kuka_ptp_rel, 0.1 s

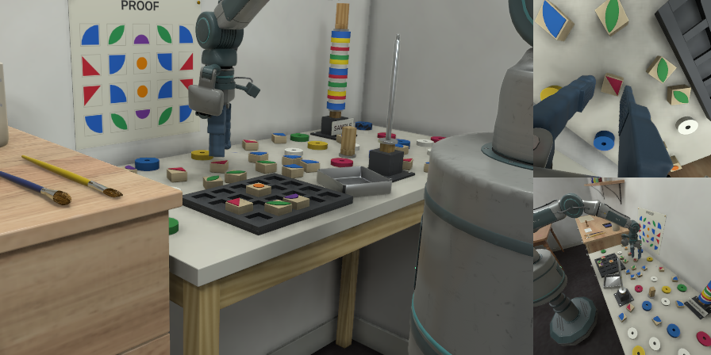R joints 18 71 52 0 57 -46, 732 -227 51, 0 0 -100, -47 88 0, 42. Torso joints 229. Base. Camera -76 704 348, 56 -78 -28, -80 -60 4

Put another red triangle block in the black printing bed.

PTP_REL {A1 0.01, A2 0.83, A3 -0.60, A4 0.02, A5 -0.18, A6 0.25}
